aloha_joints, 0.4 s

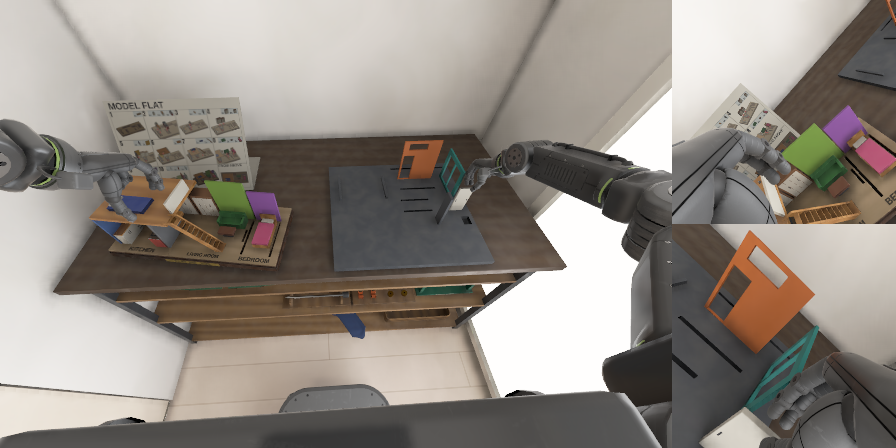R joints 84 52 -110 55 100 -31 3, 651 -441 125, 0 0 -100, 100 1 0, 14, tips 13 26 105, 20 53 106, 5 53 105, -9 33 56, -18 33 50. L joints 108 86 -94 129 79 -69 35, 441 311 329, 0 0 -100, -99 17 0, 60, tips 13 -3 105, 20 -75 105, 5 -75 105, -8 -33 56, -18 -33 50. Torso joints 757. Base. Camera 128 -4 640, 61 -3 -79, -6 -100 0
[1.879, 1.505, -1.635, 2.246, 1.375, -1.210, 0.619, 0.74, 0.013, -0.003, 0.105, 0.020, -0.075, 0.105, 0.005, -0.075, 0.105, -0.008, -0.033, 0.056, -0.018, -0.033, 0.050, 1.471, 0.908, -1.916, 0.967, 1.741, -0.541, 0.046, 0.18, 0.013, 0.026, 0.105, 0.020, 0.053, 0.106, 0.005, 0.053, 0.105, -0.009, 0.033, 0.056, -0.018, 0.033, 0.050, 0.757, 0.000, 0.000, 0.000]

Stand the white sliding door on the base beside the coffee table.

[1.879, 1.506, -1.634, 2.247, 1.375, -1.210, 0.619, 0.74, 0.013, -0.003, 0.105, 0.020, -0.075, 0.105, 0.005, -0.075, 0.106, -0.008, -0.033, 0.056, -0.018, -0.032, 0.050, 1.427, 0.892, -1.902, 0.938, 1.752, -0.513, 0.026, 0.16, 0.013, 0.028, 0.105, 0.020, 0.051, 0.106, 0.005, 0.051, 0.105, -0.009, 0.033, 0.056, -0.018, 0.033, 0.050, 0.757, 0.000, 0.000, 0.000]
